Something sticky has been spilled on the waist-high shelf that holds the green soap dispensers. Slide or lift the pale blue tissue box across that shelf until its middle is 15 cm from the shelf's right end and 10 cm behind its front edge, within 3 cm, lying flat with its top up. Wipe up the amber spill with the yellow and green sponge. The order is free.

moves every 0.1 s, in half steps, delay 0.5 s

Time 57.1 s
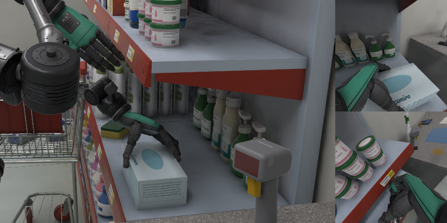C518 R465559532540558571565536433096t515488623i521606624m504606625r487607622l472604602e454554444 L495626520518583448403506476096t517518620i521392623m504394625r487391620l472383592e393599588

L500496500t500502499i500499499m500498499r500498499l500498498
L498490500503498497500t500502499i500497498m500498499r500497498l499497497
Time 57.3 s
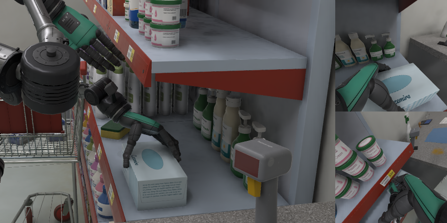C518 R465559532540558571565536433096t515488623i521606624m504606625r487607622l472604602e454554444 L495626520518583448403506476096t517518620i521392623m504394625r488391620l472382592e393599588

L497482497506496491500t500504497i500493495m500493496r500494496l499496495
L495470497508494484500t499510493i500486490m500490493r500493495l498495494
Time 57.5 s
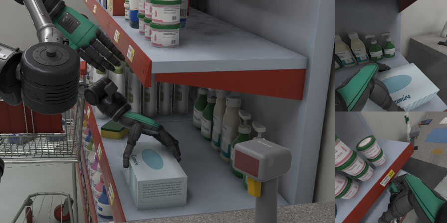C518 R465559532540558571565536433096t515488623i521606624m504606625r487607622l472604602e454554444 L495626520518583448403506476096t517518620i521392623m504394625r488391620l472382592e393599588

L490458498509492480500t500514488i500483487m500483488r500490493
L472452503512490478500t498509492i500488490m500487490r500492494
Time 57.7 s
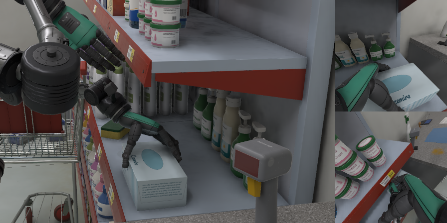C518 R465559532540558571565536433096t515488623i521606624m504606625r487607622l472604602e454554444 L495626519518583448403506476096t517520619i521389622m504392625r487390620l472382591e393599588

L451448508513486481500t499502497i500494494r500491494e461516507
L430450515512484484500r500494495e456514520
